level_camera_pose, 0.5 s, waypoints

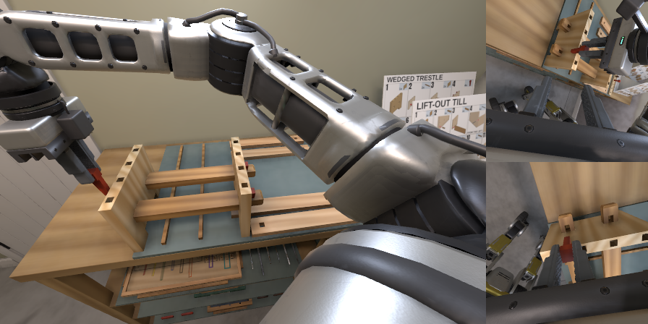R -286 230 244, 2 100 1, -15 0 99, 17. L -384 133 106, 42 72 55, 75 -62 23, 44. Base. Camera 459, 0 64 76, 100 0 0
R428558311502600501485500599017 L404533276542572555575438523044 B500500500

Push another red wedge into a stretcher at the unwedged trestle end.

R429572311502600500486500599008 L404533276543573554576439523044 B500500499
